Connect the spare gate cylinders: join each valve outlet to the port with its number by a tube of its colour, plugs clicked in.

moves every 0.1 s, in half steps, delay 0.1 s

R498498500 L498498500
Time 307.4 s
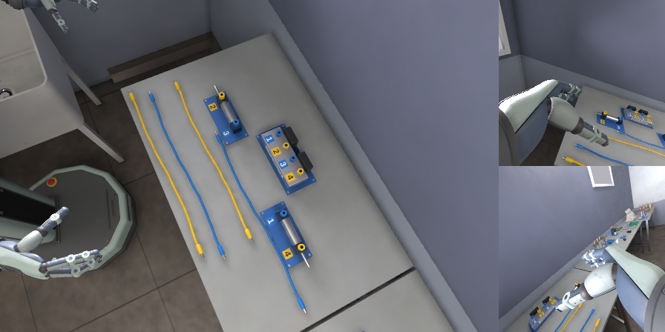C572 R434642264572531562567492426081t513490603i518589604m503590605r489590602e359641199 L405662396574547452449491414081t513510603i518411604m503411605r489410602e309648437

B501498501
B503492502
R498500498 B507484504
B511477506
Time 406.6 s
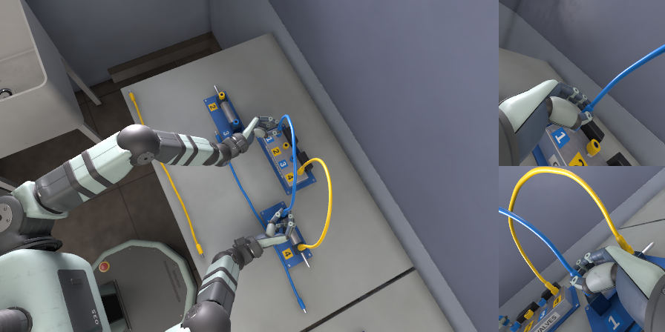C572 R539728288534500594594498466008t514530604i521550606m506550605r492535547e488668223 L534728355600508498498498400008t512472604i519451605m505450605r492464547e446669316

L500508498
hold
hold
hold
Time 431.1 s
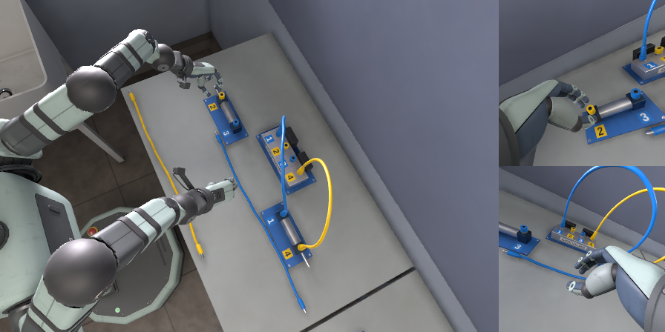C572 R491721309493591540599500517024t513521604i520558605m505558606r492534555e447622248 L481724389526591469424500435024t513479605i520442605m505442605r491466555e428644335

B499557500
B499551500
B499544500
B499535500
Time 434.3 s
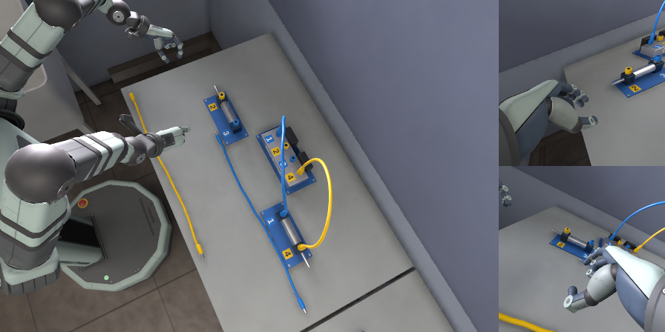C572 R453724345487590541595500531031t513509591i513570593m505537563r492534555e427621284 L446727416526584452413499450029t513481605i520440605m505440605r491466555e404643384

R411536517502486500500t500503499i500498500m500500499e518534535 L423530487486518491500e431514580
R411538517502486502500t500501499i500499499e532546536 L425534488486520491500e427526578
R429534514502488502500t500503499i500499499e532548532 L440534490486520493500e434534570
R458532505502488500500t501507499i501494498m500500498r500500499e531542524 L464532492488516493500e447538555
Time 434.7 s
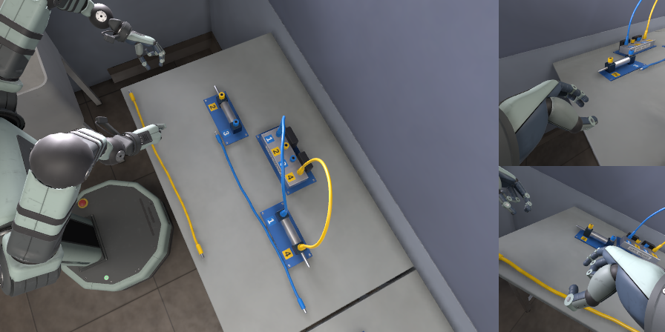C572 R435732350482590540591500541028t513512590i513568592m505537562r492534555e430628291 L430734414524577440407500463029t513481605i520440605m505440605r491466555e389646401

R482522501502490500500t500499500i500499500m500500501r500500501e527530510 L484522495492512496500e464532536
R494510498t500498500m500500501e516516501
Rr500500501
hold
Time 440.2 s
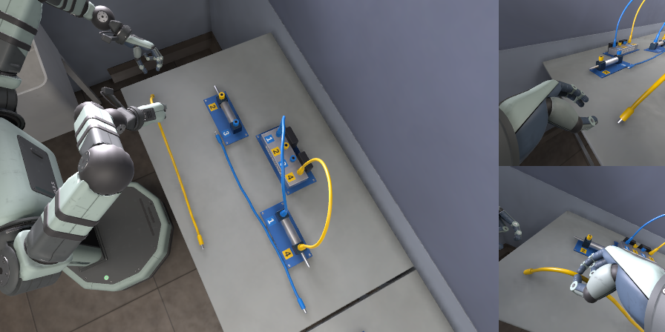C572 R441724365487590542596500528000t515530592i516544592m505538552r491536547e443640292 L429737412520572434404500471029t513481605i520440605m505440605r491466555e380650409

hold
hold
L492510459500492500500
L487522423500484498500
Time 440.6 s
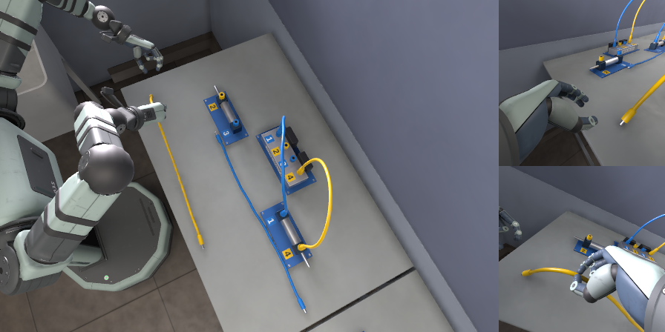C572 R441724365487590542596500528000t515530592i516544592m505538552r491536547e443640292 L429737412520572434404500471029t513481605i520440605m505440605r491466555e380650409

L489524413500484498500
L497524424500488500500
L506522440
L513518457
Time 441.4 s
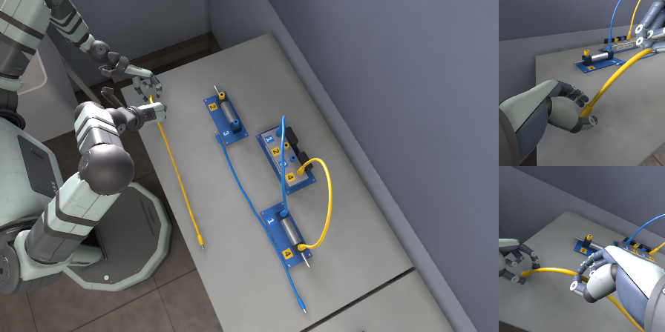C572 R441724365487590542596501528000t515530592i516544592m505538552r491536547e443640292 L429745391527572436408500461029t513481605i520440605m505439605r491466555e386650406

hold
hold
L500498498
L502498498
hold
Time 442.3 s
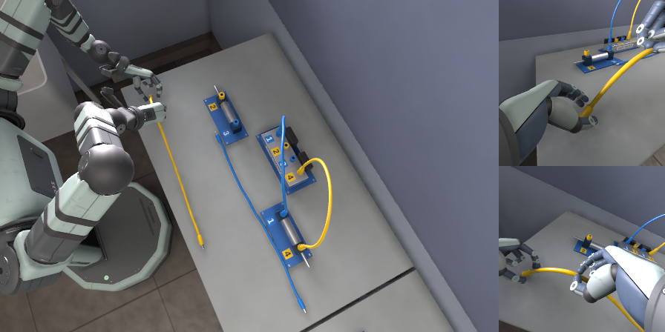C572 R441724365487590542596500528000t515530592i516544592m505538552r491536547e443640292 L429745391527572436408500461029t513481605i520440605m505439605r491466555e386650406

L496500500484506493500t500494500i500504500m500505500
L496500502483508491500i500504500m500505500
L496500500490504495500t500496500i500504500m500504500
L498498498t500497499i500501500m500502499
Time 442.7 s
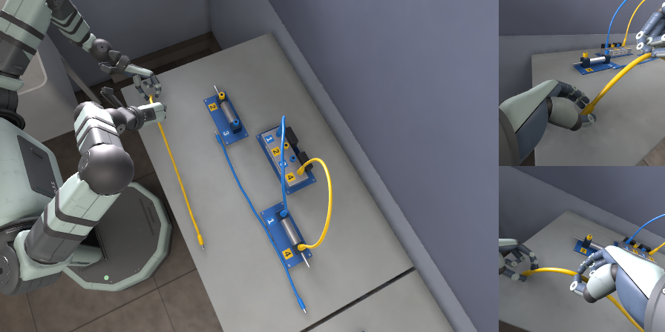C572 R441724365487590542596500528000t515530592i516544592m505538552r491536547e443640292 L429745391527564428407500465019t513476605i520444605m505444605r491466555e384655409

L500498496500500500500t501493498i500503499m500504498r500500498
Lt500499500i500502500m500501500r500500501
L498498498t500498500i500501500m500501500r501500500
Lt500496499i500502500m500502500r500500499
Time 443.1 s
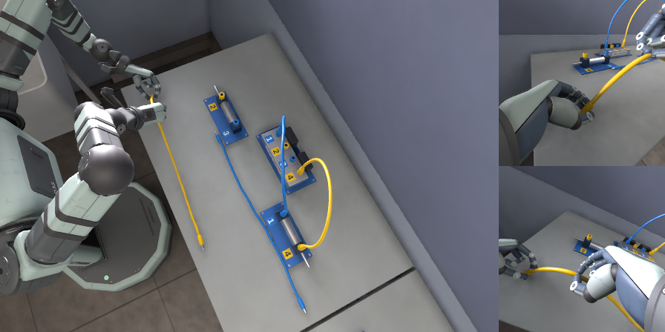C572 R441724365487590542596500528000t515530592i516544592m505538552r491536547e443640292 L429745391527564428406500465013t513472604i520447605m505447605r491466555e384656410

Lt501490497i499504499m500505498r500500497
Lt500492498
Lt501489496i499506498m499506498r500500498
Lt501486494i499508497m499508497r500500498
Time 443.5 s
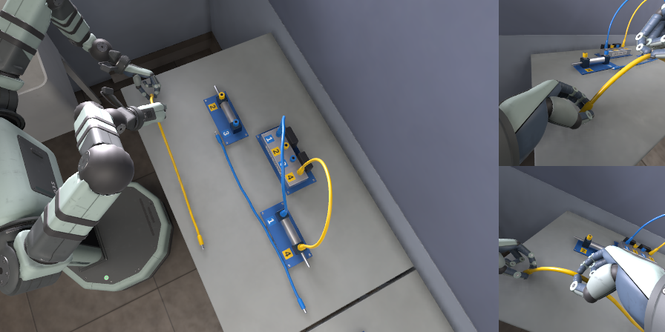C572 R441724365487590542596500528000t515530592i516544592m505538552r491536547e443640292 L429745391527564428407500465009t513470603i519448605m506448604r492466552e384655410

Lr500500498
Lt501485495i499508498m500508497r500500498
Lr500500498
Lr500499498
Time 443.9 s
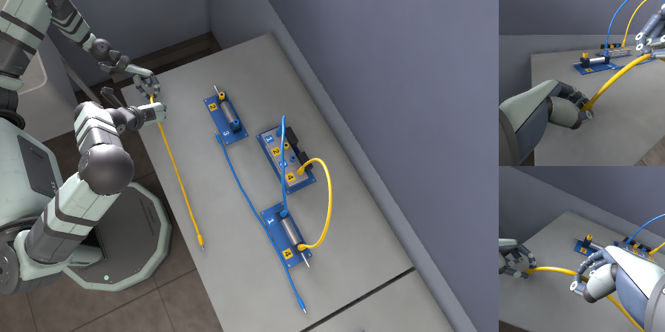C572 R441724365487590542596500528000t515530592i516544592m505538552r491536547e443640292 L429745391527564428407500465008t513469603i519448605m505449604r492466550e384655410

hold
hold
Lt500492497i500504498m500504498
Lt500500499i500501500m500501500r500501501
Lt500501500i500499500m500499500
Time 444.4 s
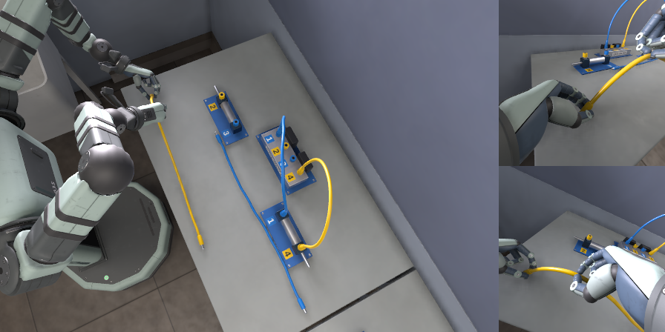C572 R441724365487590542596500528000t515530592i516544592m505538552r491536547e443640292 L429745391527564428407500465008t513469604i519448605m506449605r492465549e384655410

hold
Lt501500500i500498500m500499500
Lt500501500m500499500
Lt500502500i500497500m500497500
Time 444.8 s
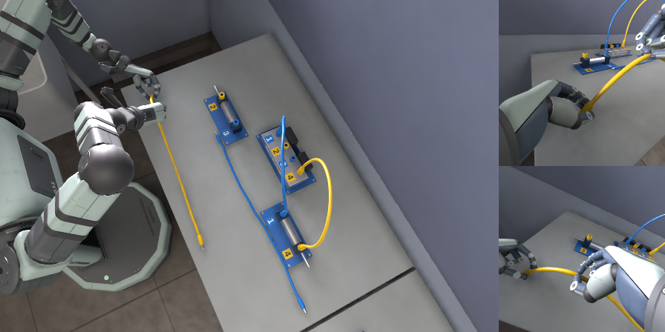C572 R441724365487590542596500528000t515530592i516544592m505538552r491536547e443640292 L429745391527564428407500465012t513472604i520447605m506447605r492466549e384655410

Li500498500
Lt500503500i500499500r500500501
Lt500503500r500500503
Lt500503500r500500504
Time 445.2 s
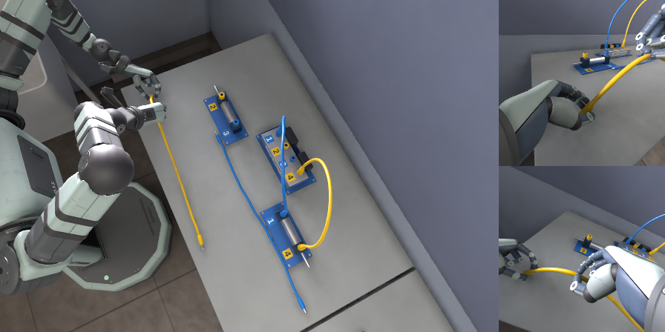C572 R441724365487590542596500528000t515530592i516544592m505538552r491536547e443640292 L429745391527564428407500465017t513474604i520445605m506445605r492466550e384655410

L498494498498500500500r500500504e490500505
L498492498r500500503e486500507
L500494498498500500500i500499500
Lr500500501
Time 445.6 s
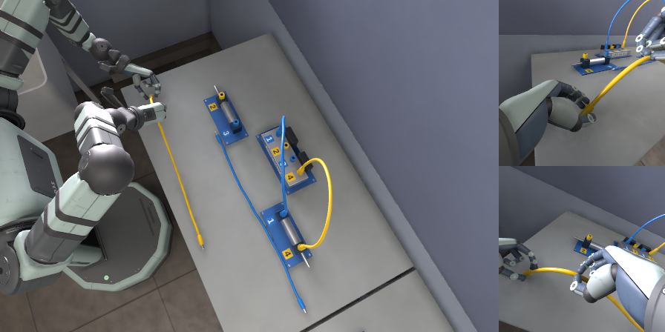C572 R441724365487590542596500528000t515530592i516544592m505538552r491536547e443640292 L429744391528563427407500464019t513476604i520445605m506444605r492466554e382655410

hold
hold
Lt500498500i500503500m500502500
Li500501500m500501500
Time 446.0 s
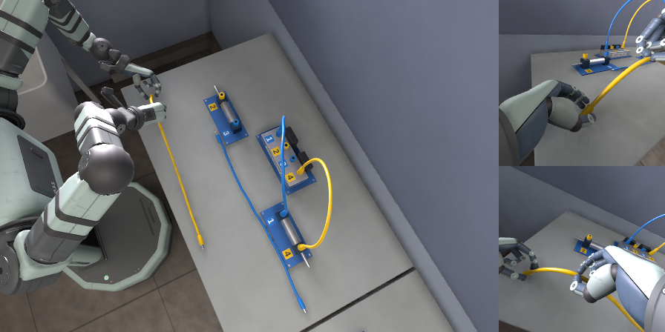C572 R441724365487590542596500528000t515530592i516544592m505538552r491536547e443640292 L429744391527563427407499464020t513476604i520444605m506445605r492466555e382655410

Lt500494499i500503499m499503499r500499499
Lt500500501i500501500m500501500r500500501
Lt500499500r500500501
Lt500496499i500502500m500502500r500500499
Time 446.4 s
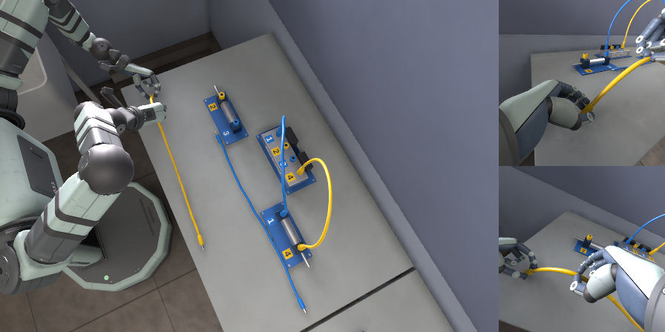C572 R441724365487590542596500528000t515530592i516544592m505538552r491536547e443640292 L429744391527563427407499464014t513473604i520446605m505447604r492466555e382655410

Lt500501500i500501500m500500501r500499500
Lt500498500m500501500r500500499
Lt500503501m500499500r500500501
hold
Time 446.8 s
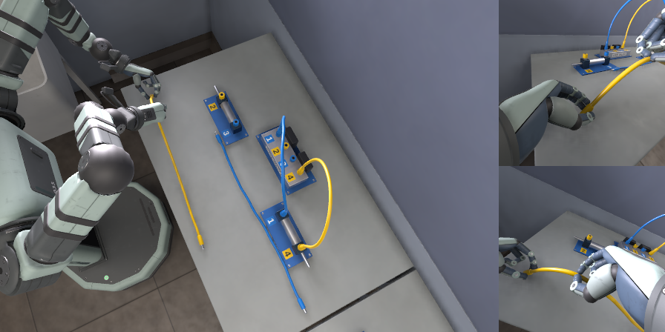C572 R441724365487590542596500528000t515530592i516544592m505538552r491536547e443640292 L429744391527563427407499464013t513473604i520447605m505447605r492466555e382655410

hold
hold
hold
hold
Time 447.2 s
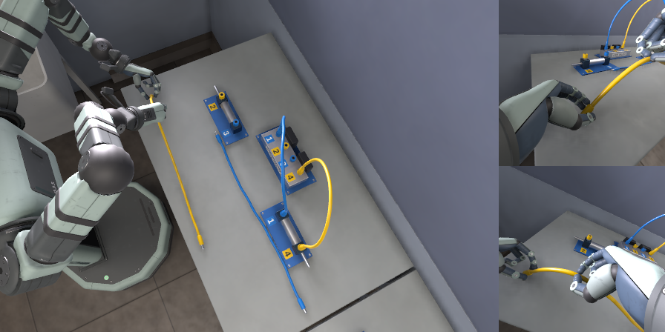C572 R441724365487590542596500528000t515530592i516544592m505538552r491536547e443640292 L429744391527563427407499464015t513475604i520447605m505446605r492466555e382655410

Lt500496500i500502500m500503500
Lt500495500i500504500m500504500
Lt500495500m500504500
Lt499500500i500499500
Lt500492498i500502499m500502499r500500499
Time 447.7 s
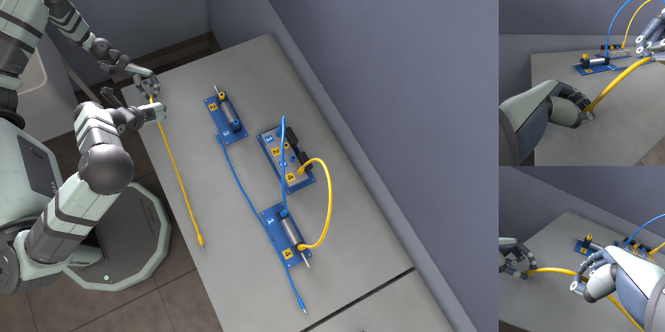C572 R441724365487590542596500528000t515530592i516544592m505538552r491536547e443640292 L429744391527563427407499464011t513473605i520449605m505449605r492466555e382655410

Lt501484494i499506498m499506497r500500497
Lt502479492i499509497m499508496
Lt502481492m499509496
Li498510497m500510496r500500498
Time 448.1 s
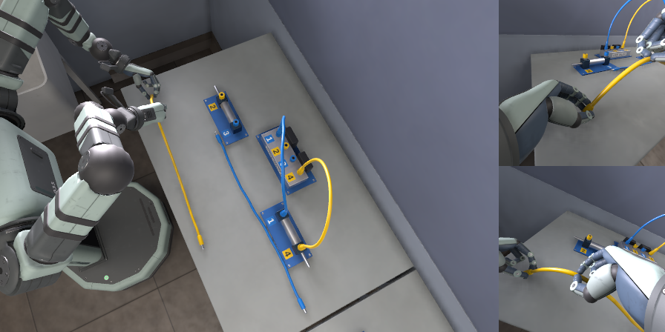C572 R441724365487590542596500528000t515530592i516544592m505538552r491536547e443640292 L429744391527563427407499464009t513470604i520449605m505449605r492466553e382655410

Lt502482493r500500498
Lr500500498
hold
Li499510496r500500498
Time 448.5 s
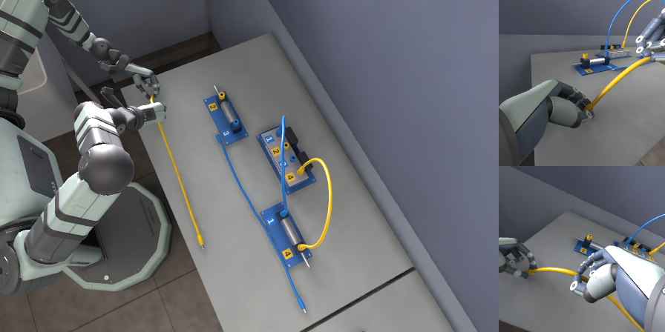C572 R441724365487590542596500528000t515530592i516544592m505538552r491536547e443640292 L429744391527563427407499464008t513470604i520449605m505450605r492466551e382655410

hold
hold
Rt502516491i502487493m500499501 Lr500499498
Rt501508501i500497505m500496510r500500501
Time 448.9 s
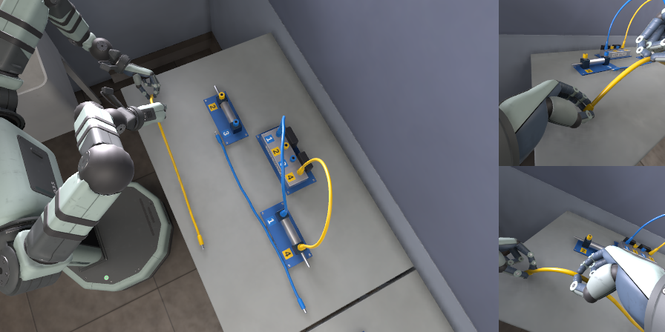C572 R441724365487590542596500528000t515530592i516544592m505538552r491536547e443640292 L429744391527563427407499464008t513470604i520450605m506450605r492466549e382655410

Rt500488512i500520514m499505534r500499503
Rt498469512i502538513m499533550r500499504
Rt498461508i503538506m499548542r501497506 Lr500499499
Rt499470501i504524499m501544521r500498506
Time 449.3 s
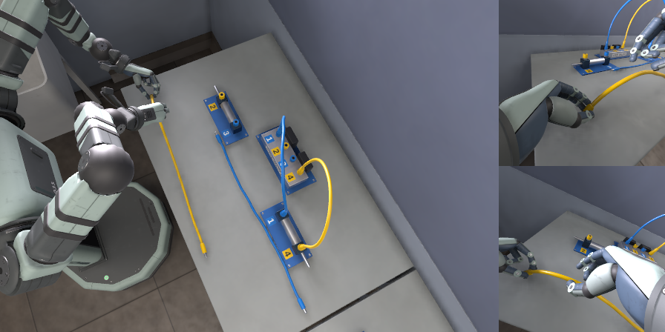C572 R441724365487590542596500528035t514513606i516570608m504550596r491535550e443640292 L429744391527563427407499464008t513470604i520450605m506450605r492465548e382655410

Rt499484497i503512497m501524503r500499504
Rt499493498m501513499r500500503
Ri501504499r500500501
hold
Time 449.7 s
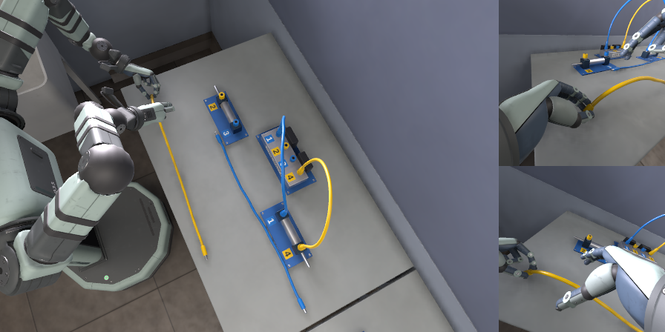C572 R441724365487590542596500528081t513491604i520588605m505586605r492534555e443640292 L429744391527563427407499464008t513470604i520450605m506450605r492464547e382655410

Ri500501500
Rm500501500
Rt500505501i500499500m500498500
R503488486t500509501i500496501m500495500 L498486496494500496500
R510478473502500500500t500511501i500493501m500491500 L500472492486500493500e473500512
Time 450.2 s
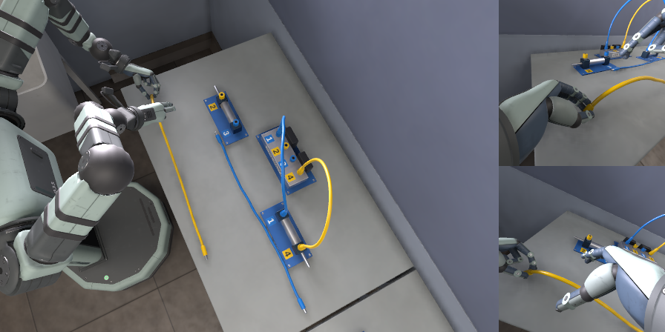C572 R441724365487590542596500528081t512491604i520589604m505589605r491534555e443640292 L429744391527563427407499464008t513470604i520450605m506450605r492464547e382655410

R517472451t500511500i500490500m500490500 L505448482480500493500e459484512
R524474431502498500500t500511500i500489500m500489500 L508424470478500493500
R531480418502498500500t500511500i500489500m500489500 L512412461479502491500
R535484412502498500500t500512500i500490500m500489500e538496406 L515414457482502493500
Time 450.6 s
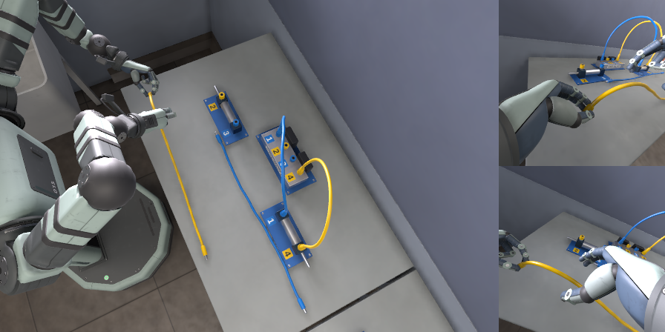C572 R444719355487590543596500529061t512504604i520578605m505578605r491534555e447636281 L430734388531551420407500464008t513470604i520450605m506450605r492464547e375651412

R535486410t500508500i500489500m500489500e536502398 L515416457482500493500
R536488408502500500500t500505500i500489500m500489500e530506392 L513416457482500493500
R534492408t500503500i500495500m500495500e527514385 L513414457482502493500
R534496408502500500500t500503500i500495500m500496500 L513416457484502493500
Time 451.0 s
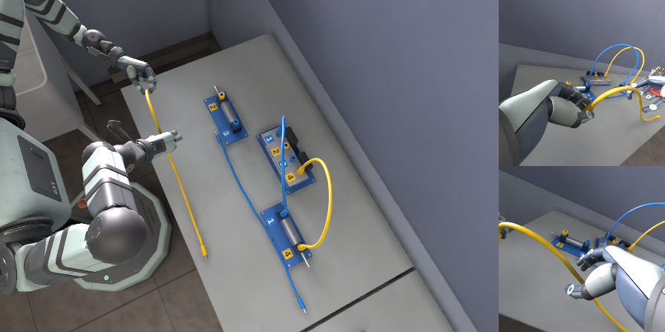C572 R452716336486589544595500530037t512515604i520565605m505564605r491534555e454635259 L433715379533538413406500465008t513470604i520450605m506450605r492464547e372640407

R536502408i500499500m500499500 L515416455484500493500
R533504420t500499500e520578373 L515418455482500493500
R521504453t500501500i500499500e521576419 L508444470488500495500
R509502483500500500500t501508498i499496499m500496499r500500499 L503476488
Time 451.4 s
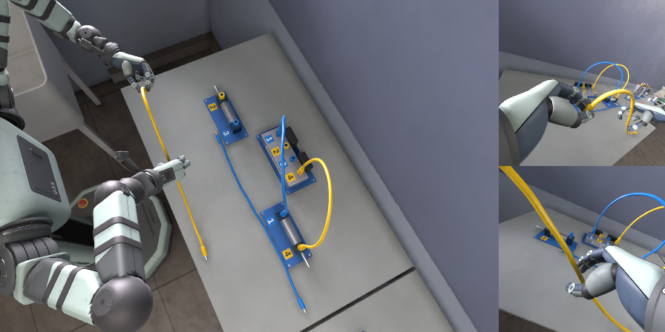C572 R458717318485588545595501531031t512517605i520561605m505561605r491534555e458645232 L437697369534526409406500465008t513470604i520450605m506450605r492464547e368631401

Rt500501500i500499500m500499500r500501500
Rr500500501
Rr500500501 Lt503482493m499510495
hold
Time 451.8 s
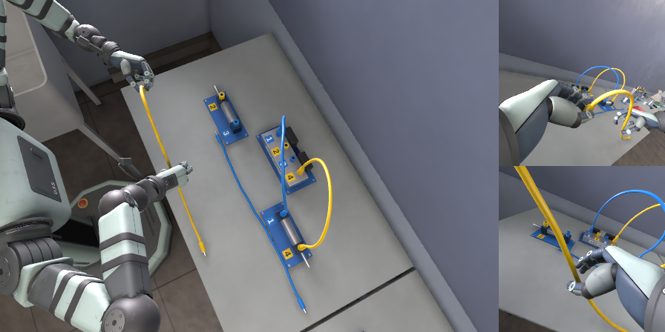C572 R459717316485588545595501531027t513520604i520559605m505559605r491534555e459649228 L437694368534524409406500465008t513470604i520450605m506450605r492464547e368630400

hold
L498500498t502483494i498509497m500508496
Lt500486495i498506498m500506498
hold
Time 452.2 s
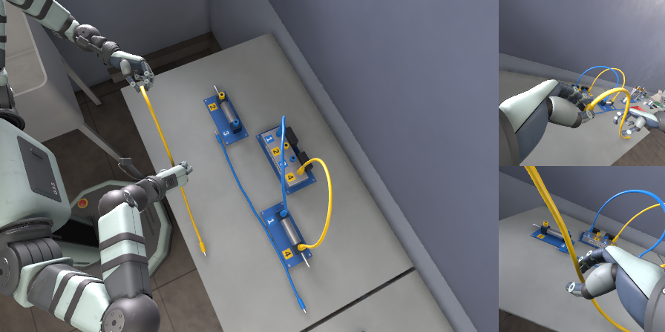C572 R459717316485588545595501531029t512518604i520560605m505560605r491534556e459649228 L437694368534524409406500465008t514471604i520449605m505450605r492464547e368630400

Li499507498
hold
hold
hold
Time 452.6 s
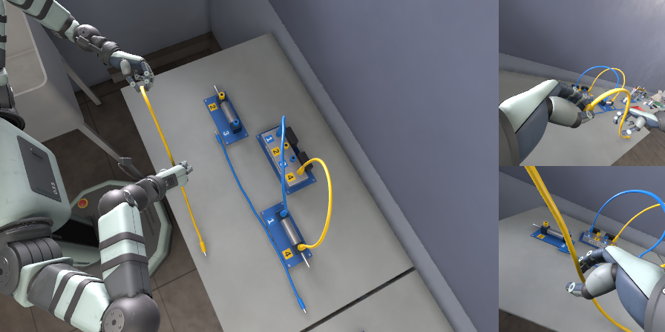C572 R459717316485588545595501531029t512518605i520560605m505560605r491534556e459649228 L437694368534524409406500465009t513471604i520449605m505450605r492464547e368630400

hold
hold
hold
hold
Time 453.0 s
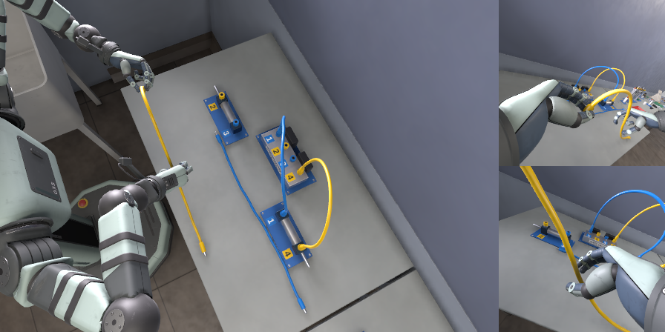C572 R459717316485588545595501531029t512518605i520560605m505560605r491534556e459649228 L437694368534524409406500465009t513471604i520449605m505450605r492464547e368630400

hold
hold
hold
R515500489498500508500 L498496496496500498500
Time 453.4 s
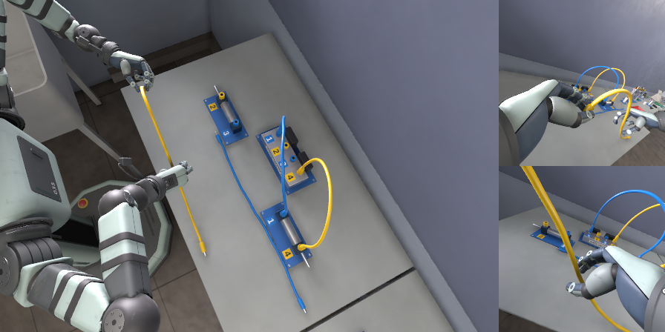C572 R459717316485588545595501531029t512518605i520560605m505560605r491534556e459649228 L437694368534524409406500465009t513471604i520449605m505450605r492464547e368630400

R531500476495500516500 L500492494490500497500e489514515
R539498454495500516500 L507476488490500497500e479508513
R540498436497500510500 L513460483490500495500e482494501
R536500426 L515450477490500495500
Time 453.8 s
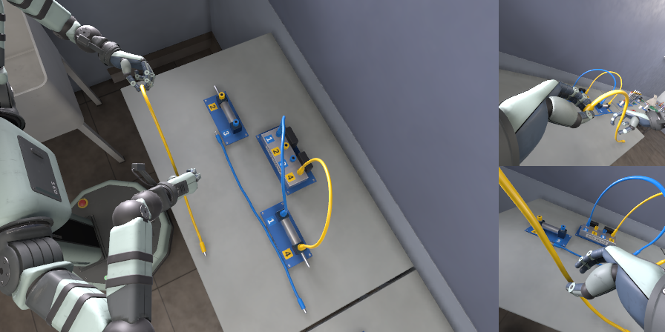C572 R465717309476587542595511531029t512518605i520560605m505560605r491534556e456653219 L438690367534517408406500465009t513471604i520449605m505450605r492464547e365631402

R533504422 L518446475490500497500
R531508422502502500500 L518446475492502498500
R529516424502502498500 L517448477492500496500
R525524423504500494500 L517448479490500495500
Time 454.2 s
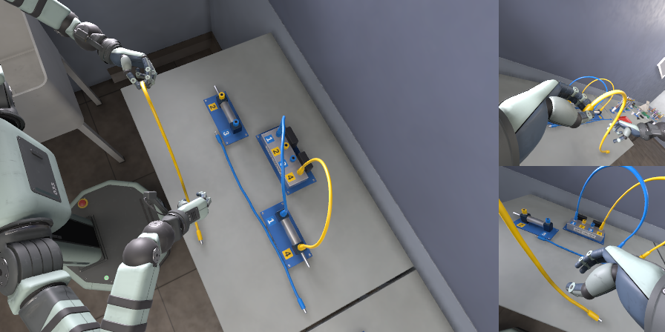C572 R472718293475586544595512530029t512518605i520560605m505560605r491534556e447664201 L442679361534511406406500466009t513471604i520449605m505450605r492464547e364627398

R520526425504500492500 L515450481490500495500
R519528423504502492500 L513456483492500498500t502486495
R518530425504502492500 L509464488494500498500
R516536427504500492500 L502488500
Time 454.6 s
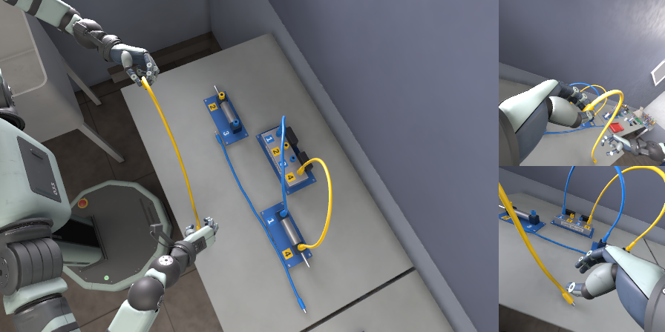C572 R477724277480585548595506530029t512518605i520560605m505560605r491534556e433678188 L446669357534504406406499466009t513471604i520449605m505450605r492464547e363623394

R514540435504500492500 L495510516
R506540460504500494500 L490526527
R501534484 L488532529
R500518496 L493520520
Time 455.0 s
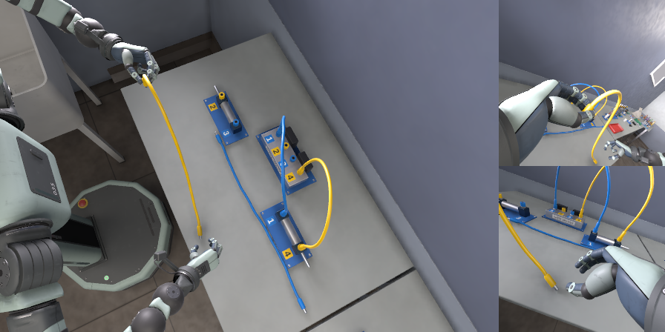C572 R479733266483584551595500531029t512518605i520560605m505560605r491534556e419689182 L445671361534503406406500466009t514471604i520449605m505450605r492464547e363625396

hold
L496500500
hold
hold
